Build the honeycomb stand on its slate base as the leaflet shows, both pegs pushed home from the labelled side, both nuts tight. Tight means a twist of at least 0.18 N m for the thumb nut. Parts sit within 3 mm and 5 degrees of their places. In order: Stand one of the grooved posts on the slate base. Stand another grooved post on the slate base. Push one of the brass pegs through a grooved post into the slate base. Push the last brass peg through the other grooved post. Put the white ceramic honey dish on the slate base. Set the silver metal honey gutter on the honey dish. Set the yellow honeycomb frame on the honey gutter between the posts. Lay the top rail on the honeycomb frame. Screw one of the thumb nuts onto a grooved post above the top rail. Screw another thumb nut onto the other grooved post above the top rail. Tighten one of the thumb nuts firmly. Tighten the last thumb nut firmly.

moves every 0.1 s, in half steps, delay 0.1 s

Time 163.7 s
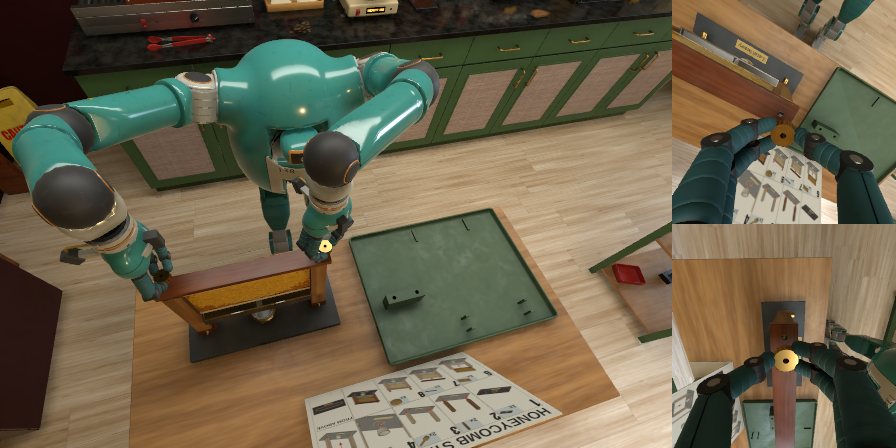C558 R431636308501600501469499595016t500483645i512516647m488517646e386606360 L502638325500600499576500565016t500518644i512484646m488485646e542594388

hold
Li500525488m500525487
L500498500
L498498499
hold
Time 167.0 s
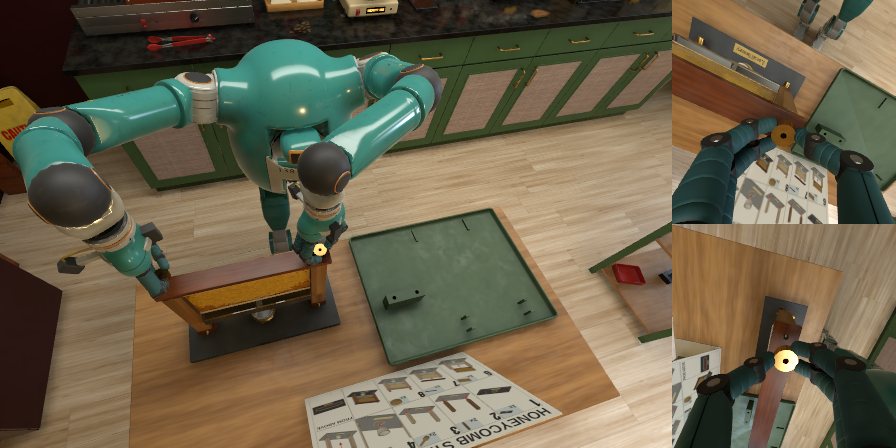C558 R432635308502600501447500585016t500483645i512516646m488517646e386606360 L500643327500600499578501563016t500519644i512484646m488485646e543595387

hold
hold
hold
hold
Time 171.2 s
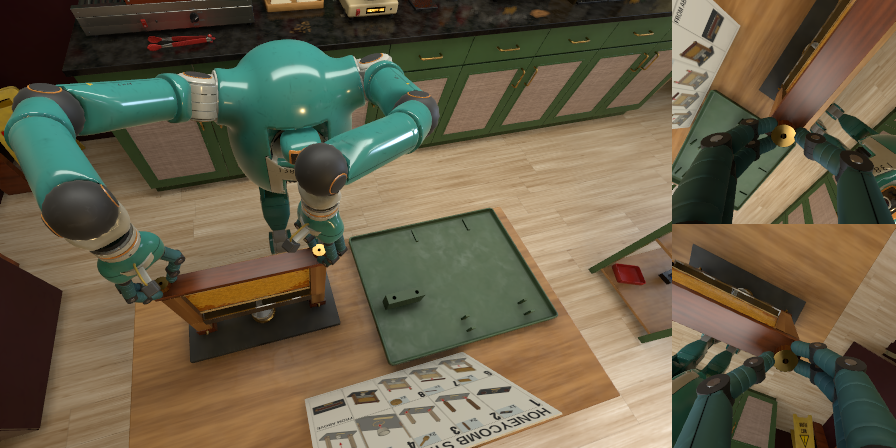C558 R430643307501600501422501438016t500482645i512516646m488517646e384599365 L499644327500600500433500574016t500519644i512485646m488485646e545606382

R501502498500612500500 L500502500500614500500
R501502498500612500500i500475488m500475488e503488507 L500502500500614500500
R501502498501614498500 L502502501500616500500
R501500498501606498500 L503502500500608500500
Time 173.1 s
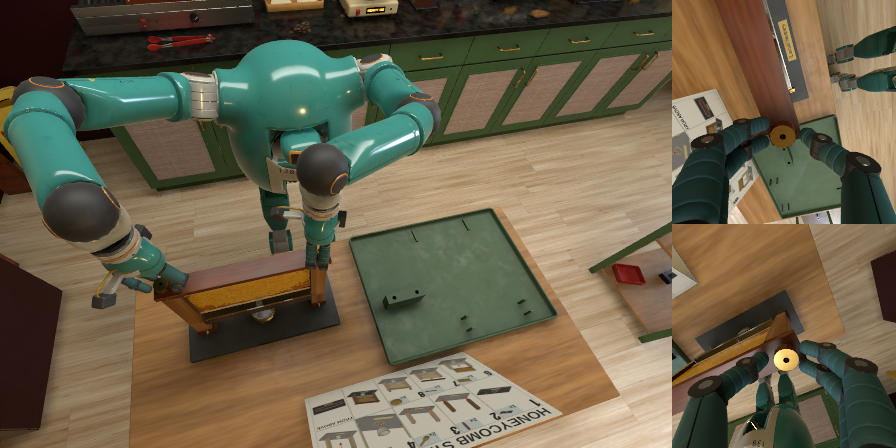C558 R430643307501600501400500503033t500474645i512526647m488524646e385597365 L499644327500600500499500600032t500526645i512476646m488476646e545606382

R499500502501388498500 L498500499500386500500
R497498500500388500500e497508498 L500500497500388500500
R498498499498388499500 L500500497500388500500
R499500502500388500500 L498500499499388502500
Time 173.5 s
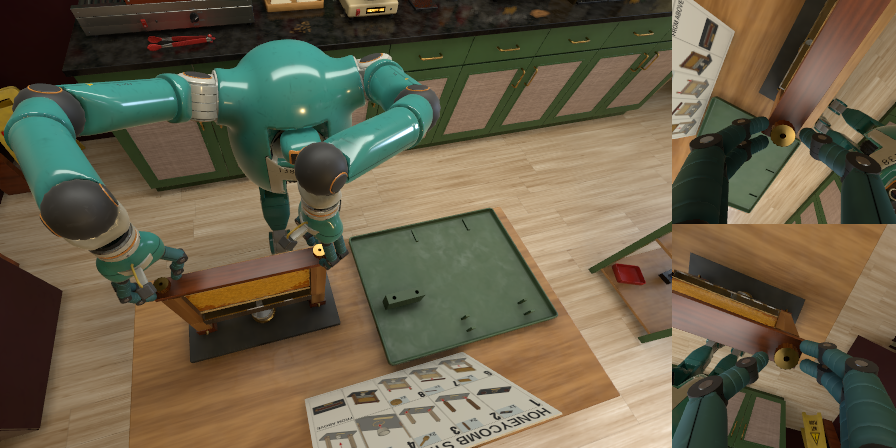C558 R430642308501600501430501429034t500474645i512525647m488525646e384599364 L499643327500600500425500566033t500526645i512476646m488476646e544603384

R499502502500388500500e498508496 L498502499499388502500
R498502499500386500500 L500500497500388500500e494486505
R498500499500388500500 L501500498502388501500
R498498499500388497500 L501496498500388500500
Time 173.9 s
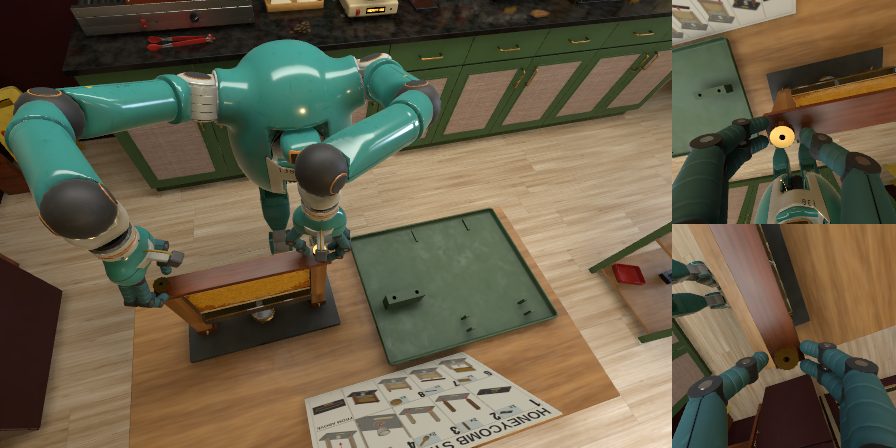C558 R429642308501600501506501400034t500474645i512525647m488525646e383601364 L499644326500600500401500489033t500526645i512476646m488476646e544601384

R498502499501388498500 L501502498500386500500i500499501
R498502499500388500500e500506497 L500500497499388502500
R501500498498388499500 L501500498500388503500
R500500500498388499500 L503500500502388501500
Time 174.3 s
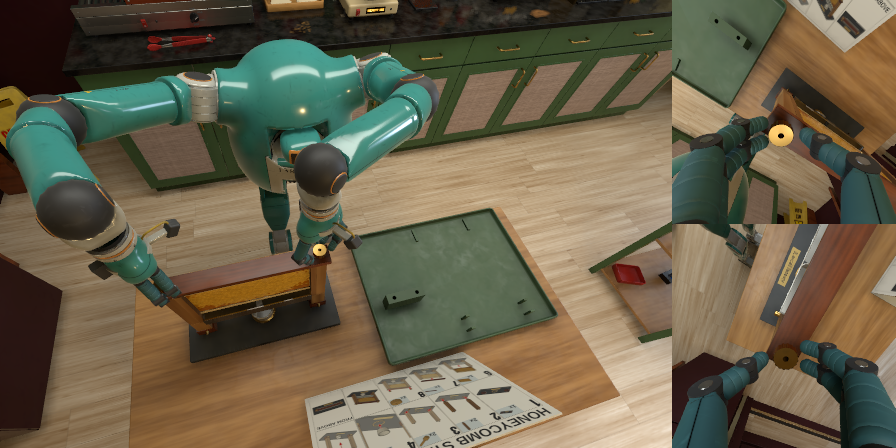C558 R429642307501600501577500437034t500474645i512525647m488525646e383603363 L499643326500600499441499419033t500526645i512475647m488476646e543598385

R498500499500388500500 L503500500500388500500
R500500497500386500500e503506495 L502500501500388500500e496482509
R502500497500386500500 L502500501502386501500
R501500498498388499500 L502500501500386500500
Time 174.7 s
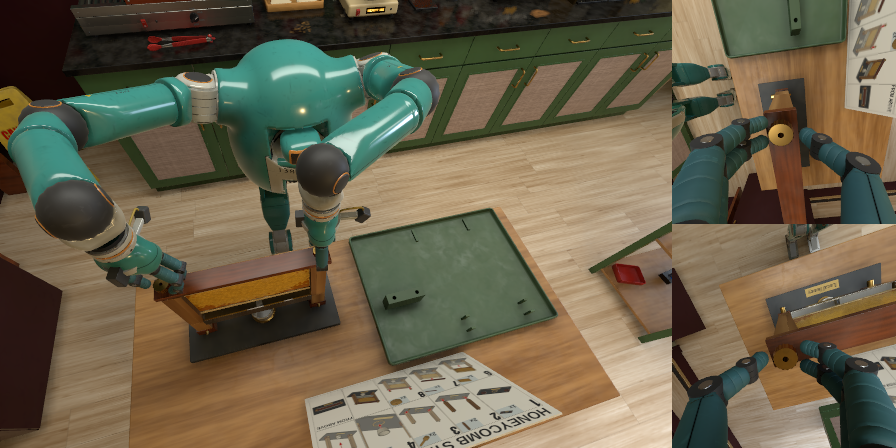C558 R429642307501600501599499514034t500474645i512525647m488525646e383605362 L499643326500600500519500402033t500526645i512474647m488476646e542596387

R501504498498388499500e501506496 L502504501500388500500
R501502498500388500500 L502502501499388502500
R501500498500388500500 L502500501500388503500
R503502500500388500500 L502502501502388501500
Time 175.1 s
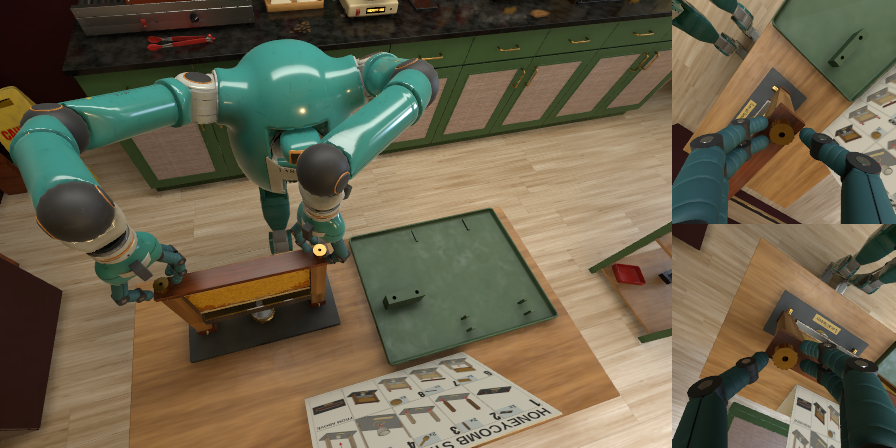C558 R429642307501600501556499583034t500474645i512525647m488525646e383606361 L499643326500600499586500449033t500526645i512474647m488476646e541593388

R503504500498388499500e500506497 L499502502502388501500
R502502501498386499500 L499502502500388500500
R499500502498394499500 L499502502500396500500
R502502501500434500500 L499502502500434500500
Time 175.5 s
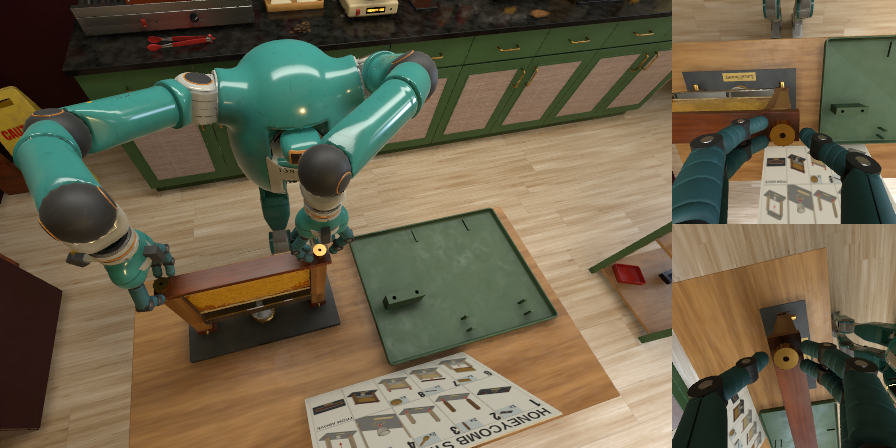C558 R429642307501600501477500597034t500474645i512525647m488525646e383608360 L500644326500600500596500528033t500526645i512474647m488476646e540590390

R501502498500476500500 L500500500500474500500
hold
R500500500500500500500
Rt500504500i500496500m500496500 Lt500497501i500505500m500503501
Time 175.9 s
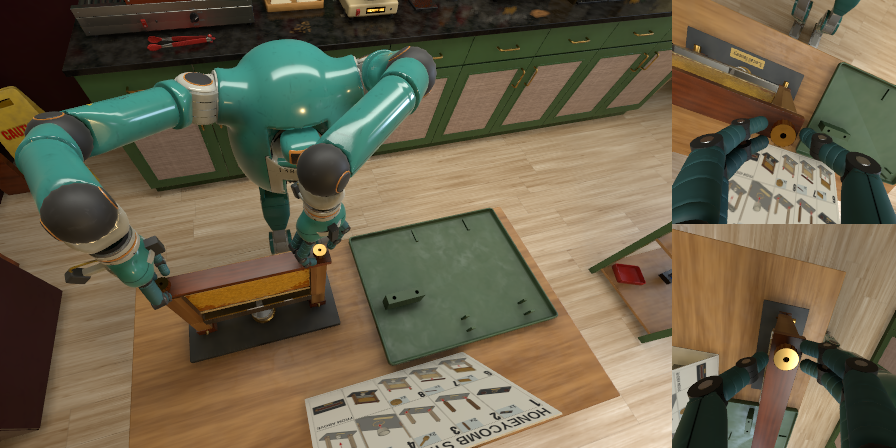C558 R430643307501600501449500586034t500474645i512525647m488525646e384609360 L500644326500600500583500556033t500526645i512474647m488476646e539589391

Rt500510500i500489500m500489500 Lt500490501i500511500m500510501
R498500499t500508498i500494498m500495499 Lt500493498i500507498m500506499
Rt500502500i500497500m500498500 L500502500t500497500i500503500m500503500
Rt500503499i500497499m500498499 Lt500495499i500504499m500503499
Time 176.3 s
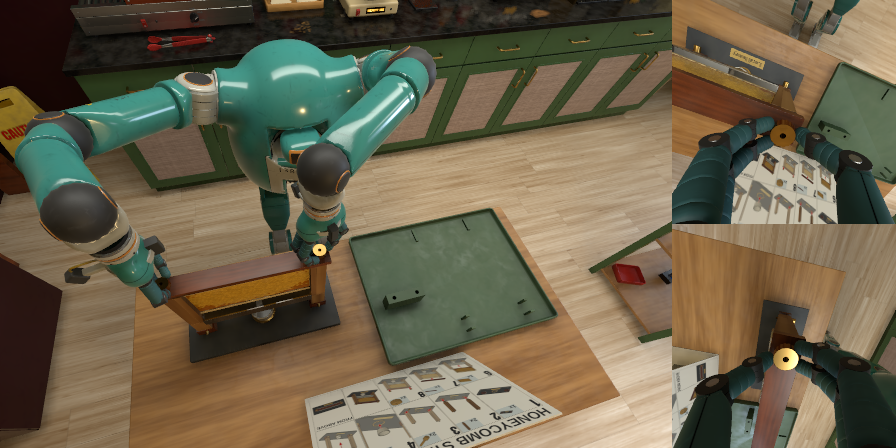C558 R430643307501600501449500586021t500481645i512520646m488519646e384609360 L500644327500600500583500555021t500520645i512481647m488482647e539589391

Rt500515494i500487496m500488496 Lt500483494i500513496m500513496
R498500499500508500500t500527487i500478491m500479492 L500500500500508500500t500472487i500522491m500522491
R498500499500546500500t500530483i500475489m500476490e500490503 L500500500500546500500t500469483i500526489m500525489
R497498500500588500500t500529484 L500500500500586500500i500524489m500523490
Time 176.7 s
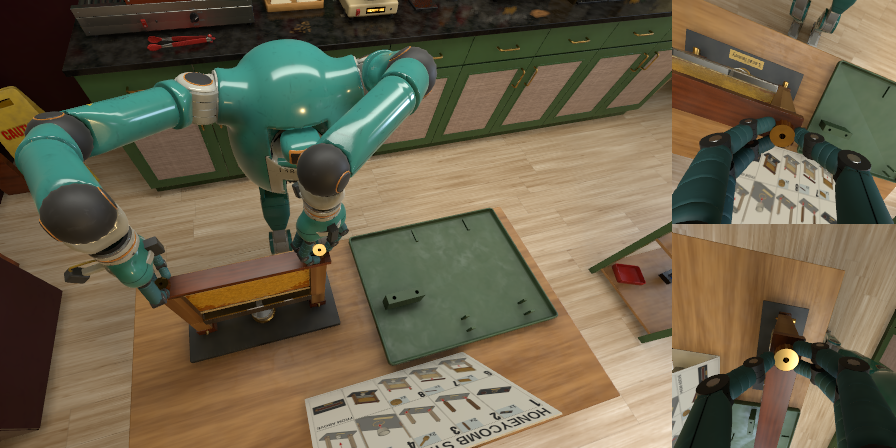C558 R429643307501600501454500589017t500483644i512518646m488517646e384609360 L500644327500600500586500550017t500518645i512483646m488484646e539589391

R497498500502608501500 L500500500500606500500t500475488i500521492m500519492
R497498500502612501500 L500500497500610500500t500481491i500517493m500515494e505512493
R497498500500612500500 L500500497500612500500t500480491i500518493m500516494
R499498502500612500500e498488506 L498500499500612497500t500477489i500520492m500518493
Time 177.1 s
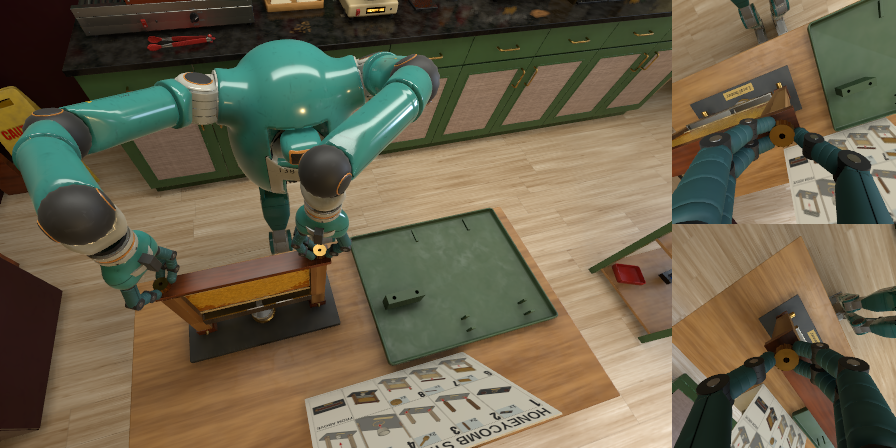C558 R429643306501600501531498595017t500483644i512518646m488517646e383608360 L500644326499600500597501476017t500518645i512483646m488484646e541592389

R499498502502612501500 L498500499500610497500t500474487i500522491m500520491
R499498502502614501500 L498500499498610499500t500473486i500523490m500521491
R499498502500614503500e497492508 L500500500500610500500t500475488i500521491m500519492
R500498503499612502500 L500500500500610500500t500480491i500517493m500516494
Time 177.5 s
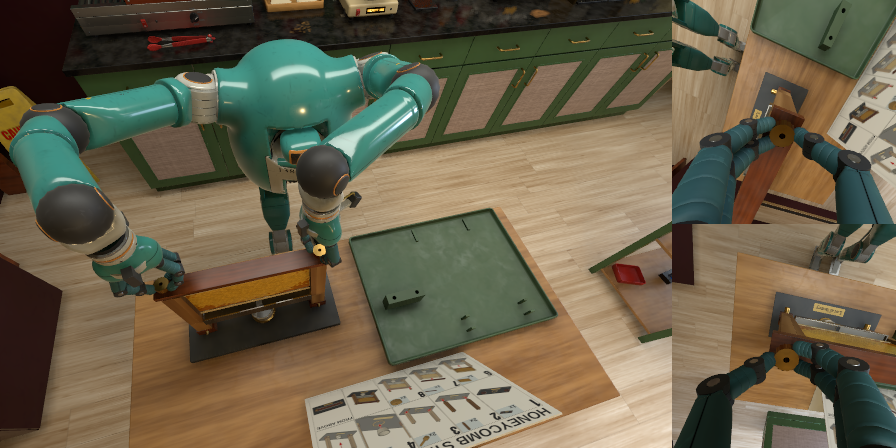C558 R429643307501600501591498541016t500483644i512518646m488517646e383606361 L499644326500600500548500413017t500517645i512483646m488484646e542595387

R500498503500612500500 L498500499498612499500
R500498503500612500500e502486504 L498500499498612499500t500477489i500519492m500518492
R500498503502612501500 L498500499498612499500t500481492i500516494m500515494
R502498501502612501500 L499500502500610500500t500478490i500518493m500517493
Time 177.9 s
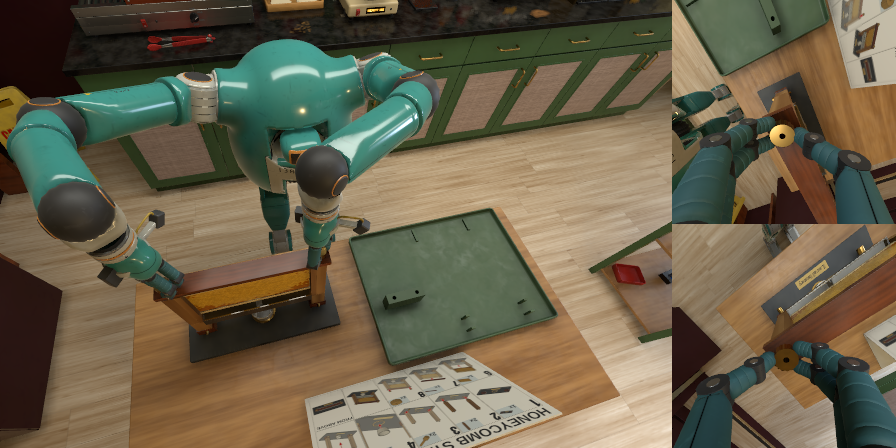C558 R429643307501600501592500461016t500483644i512518646m488517646e383604363 L499644326500600500469500405017t500518645i512483646m488484646e543598386

R502498501500614500500 L499500502500610500500t500476488i500520492m500519492
R502498501500614500500e501488506 L499500502498612499500t500481492i500516494m500515495
R502498501502612501500 L499500502498612499500
R502498501502612501500 L499500502500612500500t500480491i500517494m500516494
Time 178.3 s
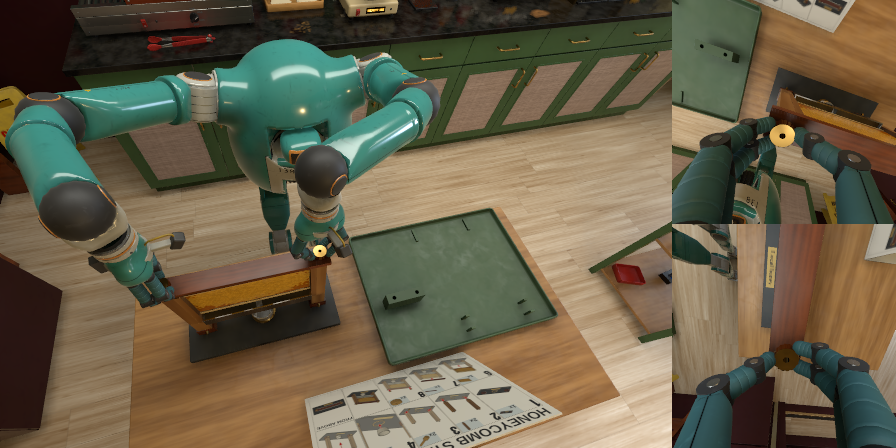C558 R429643307501600501533500406016t500483644i512518646m488517646e383602363 L499644326500600500409500458017t500518645i512483646m488484646e544600385

R503498500500612500500e505486503 L500502500500610500500t500481492i500516494m500515494
R503498500500612500500 L499502502500610500500
R502498501502612501500 L500500503500610500500t500479490i500518493m500516493
R500498500502614501500 L500500503500612500500t500480492i500517494
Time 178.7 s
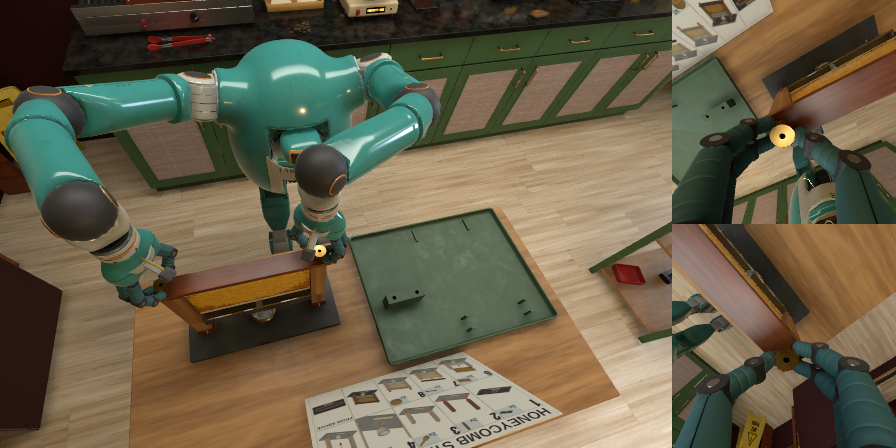C558 R429643307501600501453501412016t500483644i512518646m488517646e383600364 L499644327500600500407500537017t500518645i512483647m488484646e544603384

R501498498500614500500e504488505 L502502501500612500500t500482492i500515494m500514494e503502500
R501498498500614500500 L502500501500612500500t500480491i500517493m500515494
R501498498500612500500 L502500501500610500500t500477489i500518492m500517493
R500498497500612500500e505488503 L500502500500610500500t500474487i500521491m500519492
